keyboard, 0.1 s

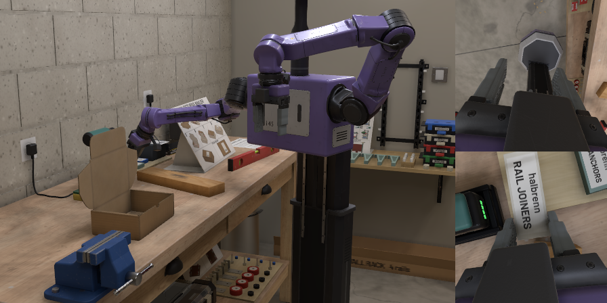R -390 523 2241, -49 83 26, 46 -1 89, 49. L 115 281 1552, 0 100 0, -74 0 68, 70. Base. Camera 1487, 0 22 98, 100 0 0

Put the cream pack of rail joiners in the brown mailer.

R> d17 r9 s18 i2 l6 x10
